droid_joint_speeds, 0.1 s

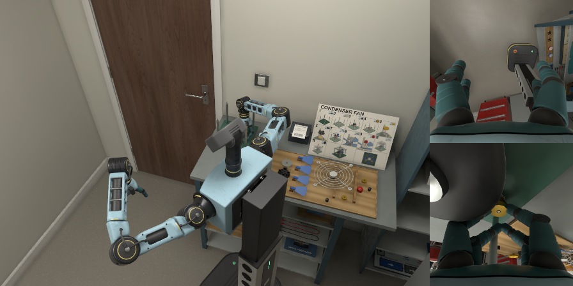R joints 73 83 -87 75 -80 91 -64, 367 -533 48, -24 19 -95, -58 -82 -1, 18, tips 18 -21 129, 19 13 130, -19 5 128, -19 -5 128. L joints 127 80 -93 121 -65 115 -43, 339 321 314, 0 0 -100, 0 -100 0, 112, tips 19 66 131, 19 -66 131, -19 -66 131, -19 66 131. Torso joints 732. Base. Camera -515 736 1457, 49 -54 -69, -77 -64 -4

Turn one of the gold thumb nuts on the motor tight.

[-0.04, 0.09, 0.02, 0.11, 0.00, -0.14, 0.26, 0.96, 0.007, -0.107, 0.038, 0.000, 0.161, 0.100, 0.000, 0.129, 0.090, 0.000, -0.129, 0.089, 0.00, -0.01, 0.00, -0.01, 0.00, 0.00, 0.00, 0.00, 0.000, 0.000, 0.000, 0.000, 0.000, 0.000, 0.000, 0.000, 0.000, 0.000, 0.000, 0.000, 0.000, 0.000, 0.000, 0.00]
